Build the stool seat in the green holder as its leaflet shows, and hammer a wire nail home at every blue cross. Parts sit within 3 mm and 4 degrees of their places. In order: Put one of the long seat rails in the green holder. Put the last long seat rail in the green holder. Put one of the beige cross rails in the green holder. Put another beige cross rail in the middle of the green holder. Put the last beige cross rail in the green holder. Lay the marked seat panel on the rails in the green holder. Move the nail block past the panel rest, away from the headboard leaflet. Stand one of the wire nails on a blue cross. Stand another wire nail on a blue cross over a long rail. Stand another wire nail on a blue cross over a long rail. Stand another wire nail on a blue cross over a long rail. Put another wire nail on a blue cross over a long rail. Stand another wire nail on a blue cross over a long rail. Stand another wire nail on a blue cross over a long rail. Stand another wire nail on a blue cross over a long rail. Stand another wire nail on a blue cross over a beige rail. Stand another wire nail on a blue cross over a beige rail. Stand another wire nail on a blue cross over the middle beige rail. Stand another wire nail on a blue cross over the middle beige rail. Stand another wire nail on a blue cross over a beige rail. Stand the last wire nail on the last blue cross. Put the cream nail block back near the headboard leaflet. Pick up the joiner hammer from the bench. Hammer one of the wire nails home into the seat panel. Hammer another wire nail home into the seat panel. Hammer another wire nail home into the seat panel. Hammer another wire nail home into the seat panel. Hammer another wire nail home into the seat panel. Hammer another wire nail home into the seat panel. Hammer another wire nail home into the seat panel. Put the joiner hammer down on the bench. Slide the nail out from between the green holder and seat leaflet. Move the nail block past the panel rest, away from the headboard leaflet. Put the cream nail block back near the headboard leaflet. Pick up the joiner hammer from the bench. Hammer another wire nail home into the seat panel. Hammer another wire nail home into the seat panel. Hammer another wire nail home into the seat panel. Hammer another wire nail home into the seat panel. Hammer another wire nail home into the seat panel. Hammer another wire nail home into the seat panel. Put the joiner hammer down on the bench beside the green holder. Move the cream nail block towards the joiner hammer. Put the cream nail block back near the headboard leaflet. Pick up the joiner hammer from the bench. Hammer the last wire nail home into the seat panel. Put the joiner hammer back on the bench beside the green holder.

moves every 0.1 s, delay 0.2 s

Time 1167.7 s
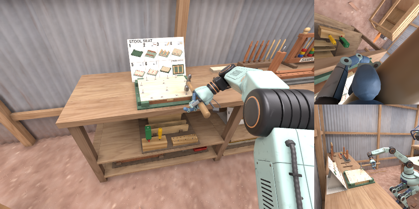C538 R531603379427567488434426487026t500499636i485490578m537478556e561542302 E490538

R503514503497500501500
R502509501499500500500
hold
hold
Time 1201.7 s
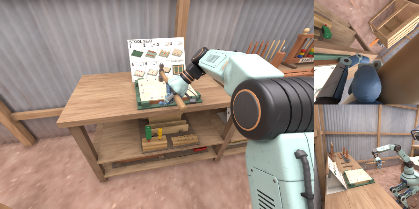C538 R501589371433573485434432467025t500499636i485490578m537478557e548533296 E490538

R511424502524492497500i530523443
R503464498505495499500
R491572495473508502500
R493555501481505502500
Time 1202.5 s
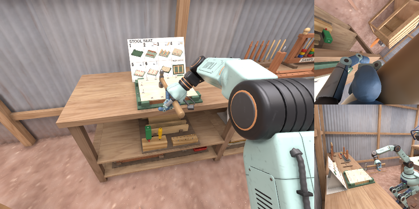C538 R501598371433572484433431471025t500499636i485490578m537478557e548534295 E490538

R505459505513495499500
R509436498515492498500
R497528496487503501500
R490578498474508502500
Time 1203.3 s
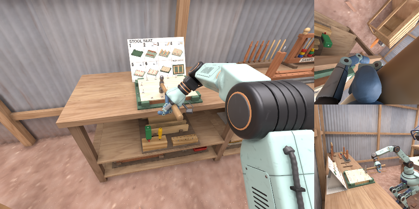C538 R501597371433572484433431471025t500499636i485490578m537479556e548536298 E490538

R495538504487503502500i529524442m443528463
R507459501510495498500
R503465501503496500500
R501495501497500500500
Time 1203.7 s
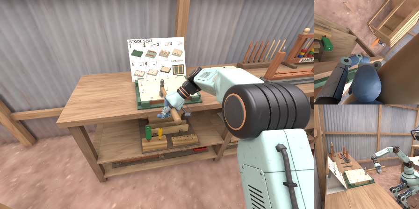C538 R500606371432570481433429478025t500499636i485490578m537478557e548538300 E490538

R499511501494501501500
R499507500497501501500
R500502499
hold
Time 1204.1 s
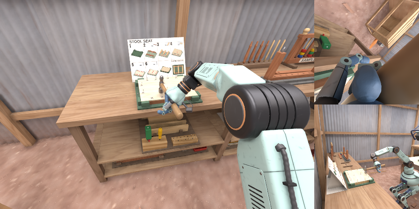C538 R500603371432569478434428480025t500499636i485490578m537478557e548538300 E490538

hold
hold
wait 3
R506460500515496498500
R508439498522494498500
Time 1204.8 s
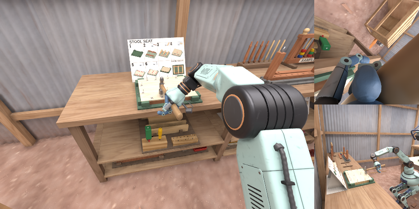C538 R500603371431569477434428481025t500499636i485490578m537478557e548539301 E490538

R499512494498502500500
R488597494471511502500
R495537502490504501500
R511424502524492497500
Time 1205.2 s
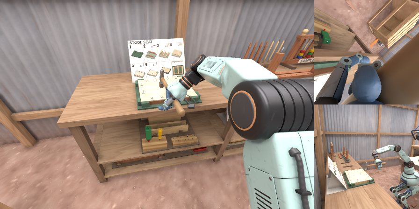C538 R500603370432570479433428479025t500499636i485490578m537478557e548534297 E490538

R503464497506496499500
R491573495474508502500
R493556501481505502500
R509436505520493498500
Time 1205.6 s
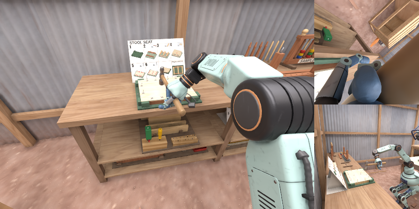C537 R500600371432571482433430475025t500499636i485490578m537478556e548532296 E490538

R505447498511493499500
R493551495479505502500
R491569499476507502500i529524443
R506458504513495499500
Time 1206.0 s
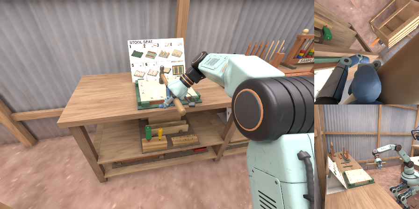C537 R500597371432572484433431473025t500499636i485490578m537478557e548532296 E490538

R509435498515492498500
R497526497487503501500
R490578498474508502500
R501488503504498500500
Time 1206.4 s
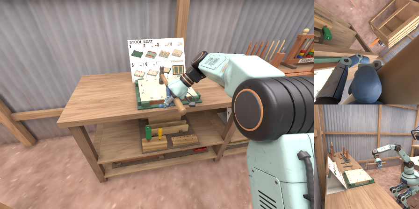C537 R501594371432572485434431470025t500499636i485490578m537478556e548532296 E490538

R510427498520492497500
R499504498493501500500
R489587497470509503500
R495537504488503502500
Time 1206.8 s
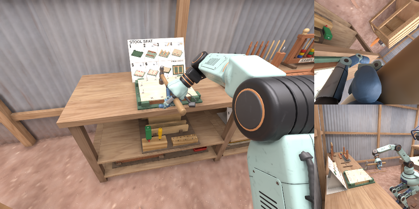C538 R501593371433573487434433468025t500499636i485490578m537478556e548531294 E490538

R507460502510495498500i530523443
hold
R501495501497499500500
R499510500495501501500
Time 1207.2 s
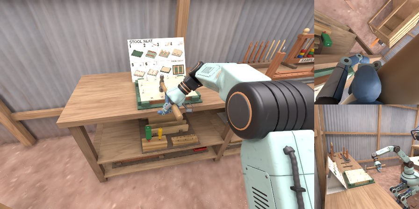C538 R500600371432571483433430474025t500499636i485490578m537478557e548536298 E490538

R499507499497501501500
hold
R501499500501500500500
hold
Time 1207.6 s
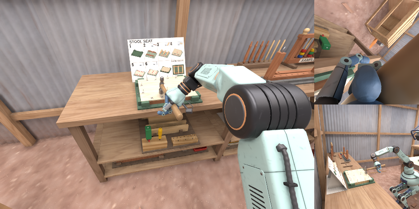C538 R500604371431569478434428480025t500499636i485490578m537478557e548538300 E490538

hold
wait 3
R493497498502499499500
R486495496502498499500
R480494494502496499500
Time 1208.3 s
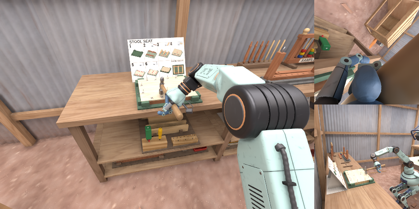C538 R500603371431569477434427481025t500499636i485490578m537478557e548539301 E490538

R479494493501495499500
R482497494501496499500i530523442
R488500497
R494501499
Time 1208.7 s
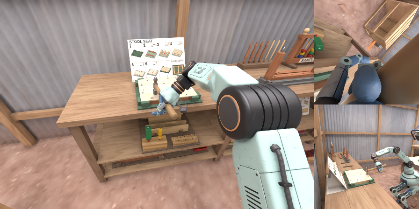C538 R492602368433569473434428478025t500499636i485490578m537478557e545539301 E490538

hold
hold
hold
hold
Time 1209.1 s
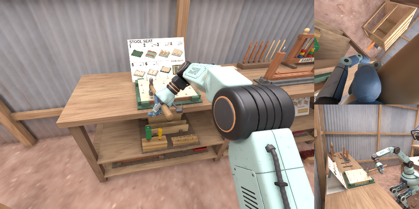C538 R489602367434569472434428478025t500499636i485490578m537478557e543540301 E490538

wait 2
R506463502516495499500
R509445503524492498500
R500516497500501499500
R488597494472511500500
R495538501490504500500
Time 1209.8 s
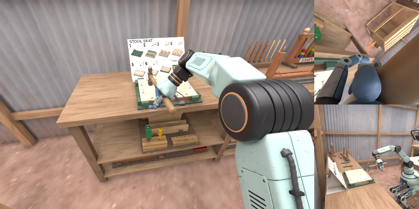C538 R491590368436574480436433462025t500499636i485490578m537478557e544533295 E490538

R511425504525492498500
R504464497506496500500
R491571493474508501500
R493555500481505500500
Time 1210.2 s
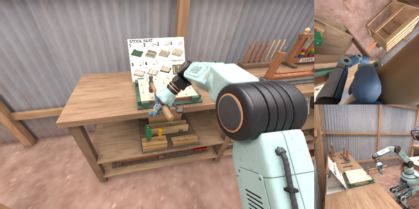C538 R490596368435574481435433463025t500499636i485490578m537479556e544534295 E490538

R509434506520493499500
R507446497511494499500
R494550494480506500500
R491569499477507501500
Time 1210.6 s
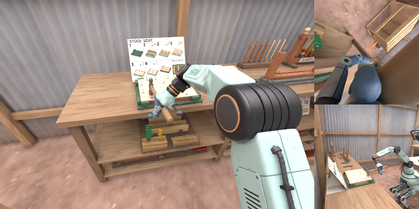C538 R490598367435573479435432466025t500499636i485490578m537479557e544535296 E490538

R505459505513495500500
R509435499515492499500
R496525496487503500500i530523442
R490577497474508501500
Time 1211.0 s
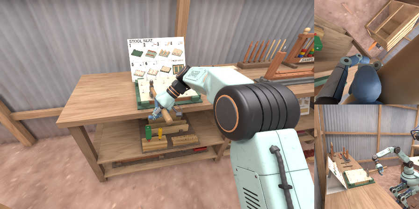C538 R489607367434571476434430474025t500499636i485490578m537479556e543535296 E490538

R501485503504498500500
R511428500520492498500i530523443
R500503498494500500500
R490581495471508501500
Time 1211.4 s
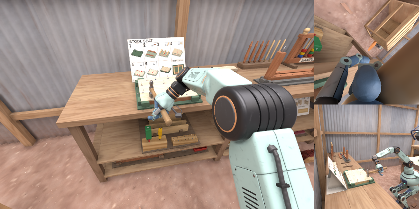C538 R489603367435572477434431471025t500499636i485490578m537479556e543536297 E490538

R498512503495501500500
R512422502523492498500
R501483499499498500500i529524442
R490581494470508501500
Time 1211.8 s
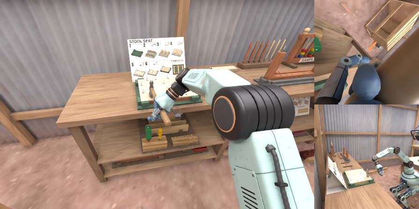C538 R489605367434572477434431472025t500499636i485490578m537479556e543537298 E490538

R495534502488503501500
R512423503523492498500
R505462497505496499500
R492569493474508501500
